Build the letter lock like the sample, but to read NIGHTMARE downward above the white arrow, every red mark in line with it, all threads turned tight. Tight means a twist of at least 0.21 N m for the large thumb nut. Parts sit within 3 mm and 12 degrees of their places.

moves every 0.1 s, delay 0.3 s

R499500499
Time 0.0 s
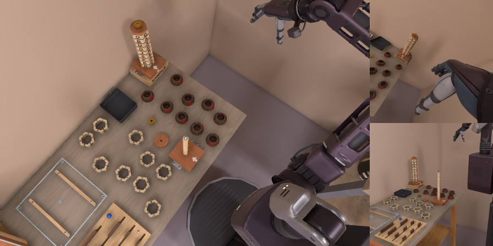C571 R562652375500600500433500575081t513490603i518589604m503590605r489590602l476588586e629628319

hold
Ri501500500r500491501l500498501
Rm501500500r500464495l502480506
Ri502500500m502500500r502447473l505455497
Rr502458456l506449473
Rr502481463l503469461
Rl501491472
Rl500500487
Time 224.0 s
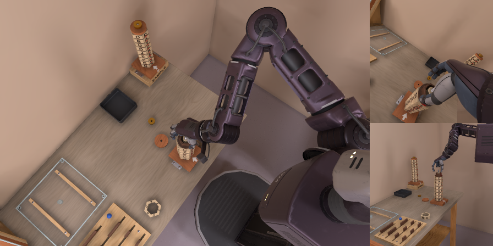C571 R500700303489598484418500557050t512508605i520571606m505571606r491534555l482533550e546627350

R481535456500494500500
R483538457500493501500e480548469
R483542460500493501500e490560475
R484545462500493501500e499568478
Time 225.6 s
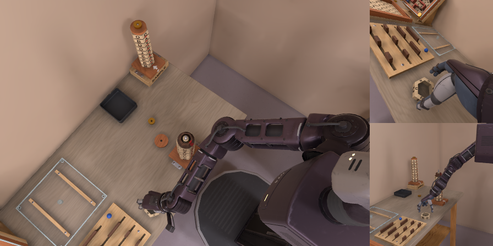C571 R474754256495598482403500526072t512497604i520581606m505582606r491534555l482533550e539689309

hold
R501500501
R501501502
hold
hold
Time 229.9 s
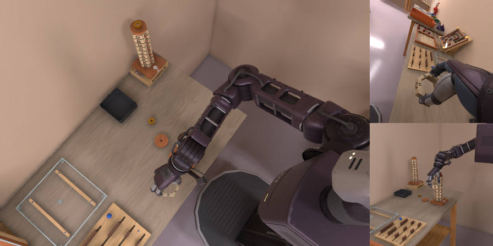C571 R493712275509598483413500451053t512506605i520572605m505572605r492536547l482535542e550670347

R509476523500479499500
R509478525500479500500
R509479525500479500500
R509481527500479500500e508486509
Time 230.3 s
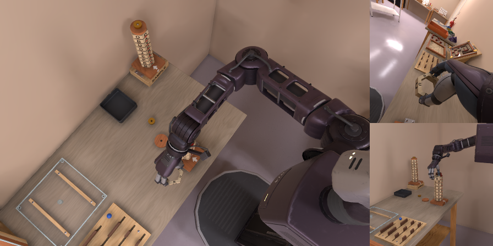C571 R496702284514598487430500428053t512506605i520572605m505572605r492536547l482535542e553660353

R510483527500479499500e507485508
R510485528500479499500e505487506
R510487529500480500500e504487505
R510491528500481500500e504485505
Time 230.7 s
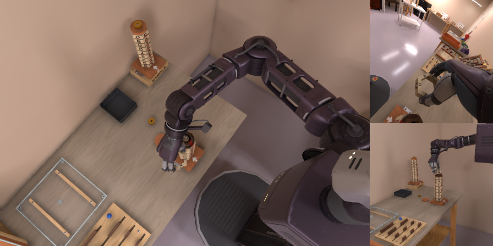C571 R500694295516598491453500412053t512506605i520572605m505572605r492536547l482535542e557654357

R510495526501483500500e502483504
R508503520501486500500e502487503
R506509514501489500500e500493501
R503509508e499497500
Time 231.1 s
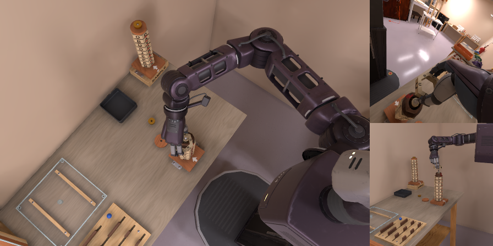C571 R504691307518598495477499403053t512506605i520572605m505572605r492536547l482535542e559649359

hold
hold
hold
hold
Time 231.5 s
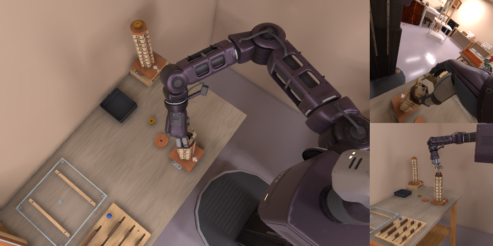C571 R506693311519598497487500401053t512506605i520572605m505572605r492536547l482535542e559647360

hold
R500499497
hold
R500499497
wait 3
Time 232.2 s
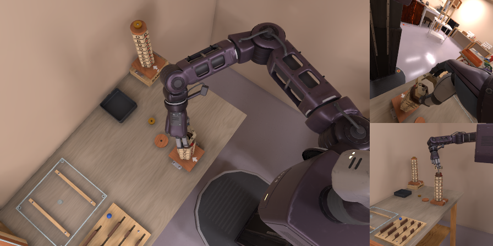C571 R506693311519598498486500401053t512506605i520572605m505572605r492536547l482535542e559647360

R501508498e500500500
R501515498500500499500e498499499
R501518498e498500499
R500516499
R500514498
R501512498
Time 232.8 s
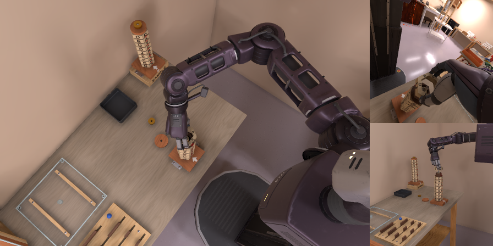C571 R506697311519598497486500401053t512506605i520572605m505572605r492536547l482535542e558647359

R501507499
R500503499
hold
hold
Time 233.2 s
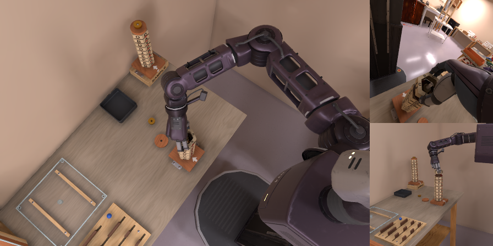C571 R506702310520598497487500401053t512506605i520572605m505572605r492536547l482535542e558649359

hold
R500506499
R500511499t501511500i499494500m500495500
R501510499t500504500i500498500m500498500
Rt500499500i500501500m500501500
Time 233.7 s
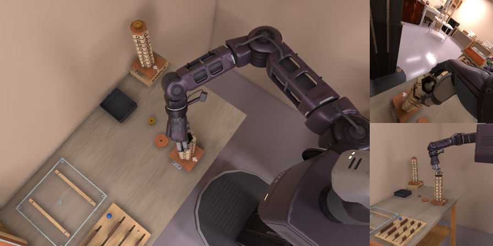C571 R506703310519598497486500401053t512506605i520572605m505572605r492536547l482535542e558649359

Rt500497500i500503500m500503500
R500499499t500495500i500505500m500505500
Rt500494500i500507500m500506500r500500501l500499503
Rt500496500i500505500r500499505
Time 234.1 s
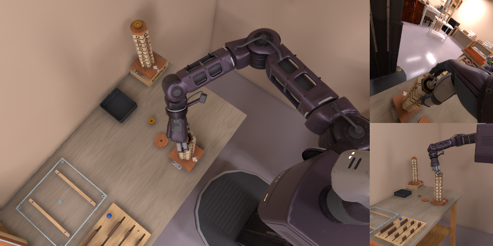C571 R506706311519598497486500401056t512504605i520573605m505573605r492536547l482535542e558651359

Rt500499500i500502500r500500504l501498505
R499498499r500499502l500499502
R492490500500502501500r500500502l500500501
R484486503500505501500l500500501
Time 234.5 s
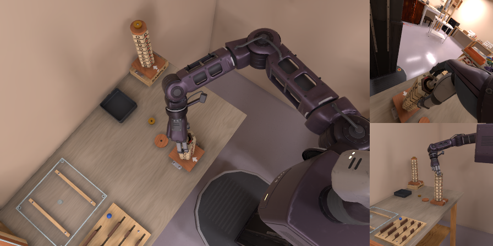C571 R506706311519598497486500401068t512499605i520580605m505579605r492535549l481534545e558651359

R477501507501511503500r500500502
R474524510501516504500t500498500i500501500m500501500r500500502
R474542513502519506500l500500501e500520496
R476549515502519506500m500501500l500500501e501522495
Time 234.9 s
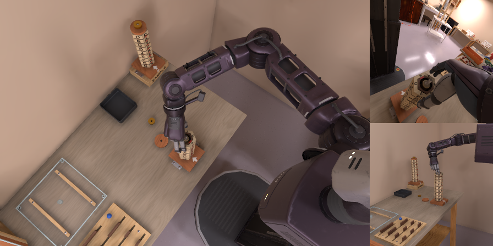C571 R502703312519598496482500402068t512499605i520580605m505580605r492535553l482533547e556650358

R479551516503519506500r500499501l500500501e501524494
R481553515503519505500l501500501e500528491
R482554513503519505500l501500501e499529489
R483555511504519505500e498529486
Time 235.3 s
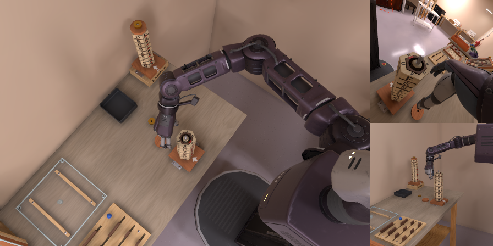C571 R492718318511599495459500409071t512497605i520581605m505581605r492535554l482533549e556659356

R484554508504518505500e496529484
R486550504504517504500
R490544501503513503500
R494534500502509502500
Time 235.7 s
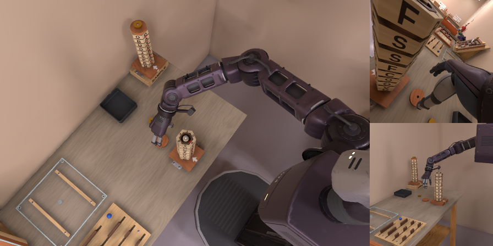C571 R484739323504600497437500422071t512497605i520581605m505581605r492534555l482533550e555670350

R498520500
hold
R500501499
hold
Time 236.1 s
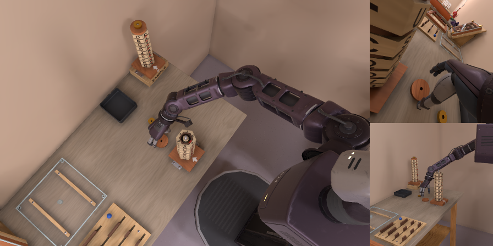C571 R481755324501600499426500433071t512497605i520581605m505581605r492534555l482533550e553678344

hold
R500510498
R499519498t501504500i500495500m500495500
R500521498
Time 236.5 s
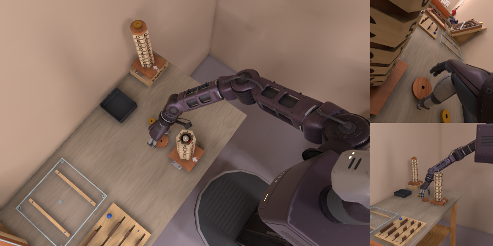C571 R481756324500600500425500433071t512497605i520581605m505581605r492534555l482533550e553679344

R500514498
R500507499t500500499i500499500m500499500
Rt500505500i500497500m500497500r500500499
Rt500502500i500499500m500499500r500500501
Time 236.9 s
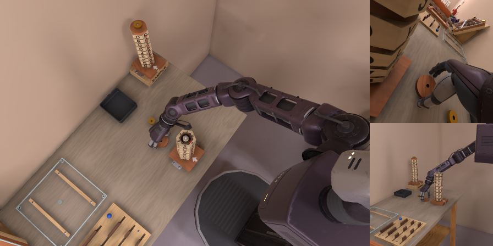C571 R481763324500600499425500433063t513501605i520576605m505576605r492534555l482533550e552683338

Rt500505500i500497500m500497500r499500500
Rt500504500i500495500m500495500r500500501
Rt500505500
Rt499500500i500495500m500501500
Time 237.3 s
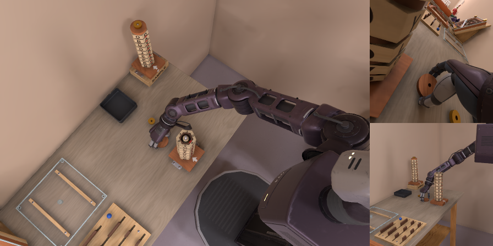C571 R481763324500600500425500433058t513504605i520574605m505574605r492534555l482533550e551684337

Rt500503500i500499500m500499500
Rt500508500i499498500m500496500r500500498l500500499
Rt501514500i499496500m500494500l500500498
Ri499494500m500494499r500500497
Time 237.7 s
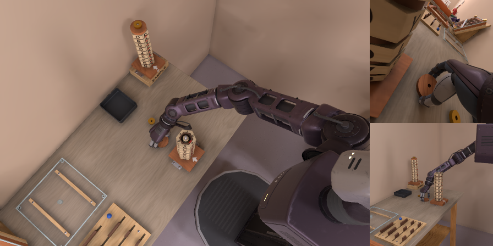C571 R480763324500600500425500433054t512505604i520570605m505573605r492534556l482533550e551684337

R500497499t501513499i500493500m500493499l501500498
R500484500r500500498l501500498
R500467502501499500500r500500498e506476524
R501454509500497500500r500500498l500500498e507467530
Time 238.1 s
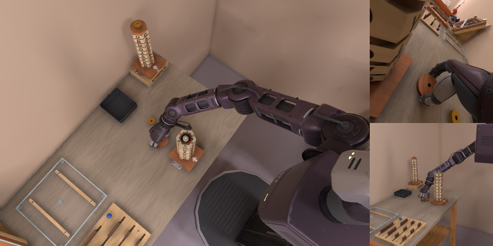C571 R480763324500600500425500433052t513507605i520571606m505572605r492534553l482533548e552684338

R502448514500495500500
R502445516500495500500r500500498l500500498
R502443513
R504443507
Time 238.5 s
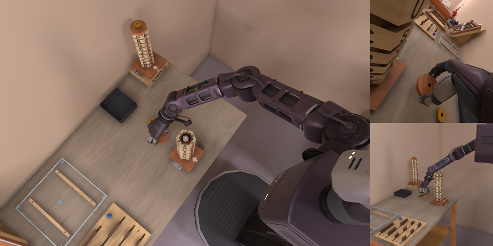C571 R481748327500600500428500431052t513507605i520571606m505572605r492533551l483533545e554673348

R506442501500501500500r500501498l500501499e510463520
R508443494499503500500e511461518
R510443490499505500500e512459516
R515446484500507499500
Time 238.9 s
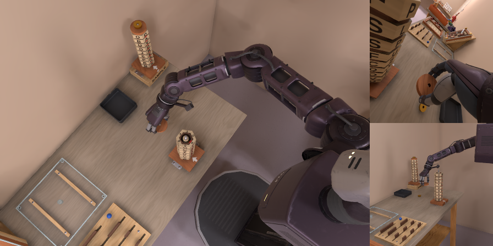C571 R482726331500600501429500430052t513507605i520571606m505572605r492534549l482533544e559660357

R520449480500508499500r499501499l500501499
R526455475500508499500
R532462471499508500500
R536471468499508500500
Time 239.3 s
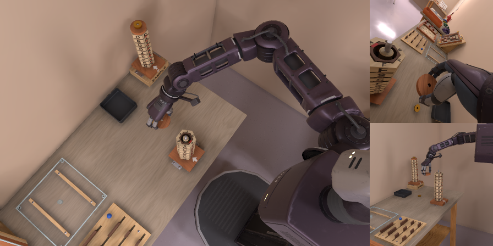C571 R487704326500600501423500436052t513507605i520571606m505572605r492535548l482534543e565643363

R536481469499508500500
R530496474500506499500e511491503
R521507481500504499500
R510509489
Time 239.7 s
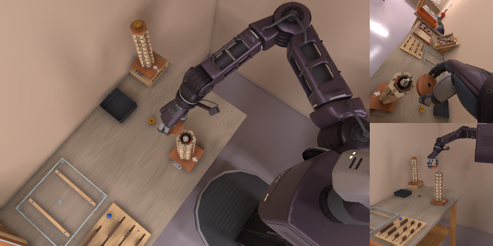C571 R500692315499600500417499444052t513507605i520571606m505572605r491535547l482535543e573634365

R503505495
hold
R500500499
hold
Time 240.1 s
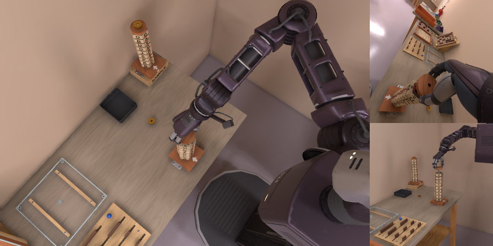C571 R506695310500600500415500448052t513507605i520571606m505572605r491535547l482535543e574634366

R500501499499500500500
R499504499499500501500
R499507499
R500509499500500501500
